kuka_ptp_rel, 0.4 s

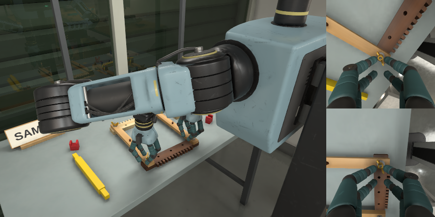R joints 38 28 -72 110 -136 95 75, 352 -54 61, 1 0 -100, -100 5 -1, 12, tips 18 -16 130, 19 13 130, -19 15 131, -19 -16 131. L joints 73 49 -108 117 -116 69 -78, 360 162 61, 0 0 -100, -89 -45 0, 13, tips 18 15 131, 19 -15 131, -19 -15 131, -19 15 131. Torso joints 801. Base. Camera -173 542 641, 65 -57 -50, -65 -76 1

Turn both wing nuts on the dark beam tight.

R: PTP_REL {A1 8.13, A2 4.59, A3 -8.93, A4 4.81, A5 5.61, A6 -4.60, A7 -44.87}
R: GRIP(14.3)
R: SET_index({index_x 0.0, index_y 2.1, index_z 1.0})
L: PTP_REL {A1 -5.22, A2 -1.18, A3 6.29, A4 1.39, A5 -1.81, A6 4.71, A7 51.73}
L: GRIP(14.6)
L: SET_index({index_x 0.0, index_y -1.5, index_z 0.1})
